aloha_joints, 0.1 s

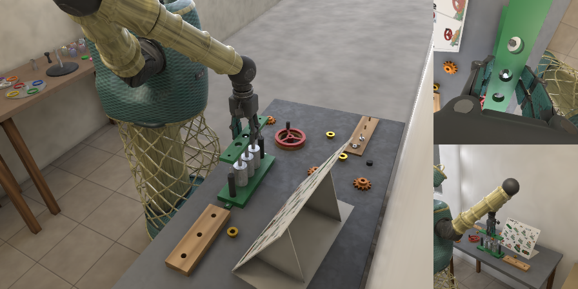R joints 149 38 26 136 -67 -50 -28, 515 -211 205, 0 0 -100, -100 -2 0, 50. Torso joints 646. Base. Camera 982 -1028 862, -47 65 -59, 85 52 -10
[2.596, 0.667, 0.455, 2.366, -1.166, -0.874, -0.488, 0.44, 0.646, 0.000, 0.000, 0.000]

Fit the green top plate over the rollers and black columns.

[2.562, 0.650, 0.435, 2.372, -1.213, -0.830, -0.457, 0.36, 0.646, 0.000, 0.000, 0.000]
